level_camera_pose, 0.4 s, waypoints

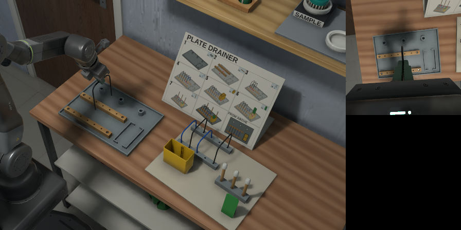R -223 1203 1158, 19 94 27, 81 1 -59, 3. Base. Camera 1429, 3 77 64, 100 -4 0
R444801539519594527581501441003 B500500500

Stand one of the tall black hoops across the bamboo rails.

R423808548519594527582500442000
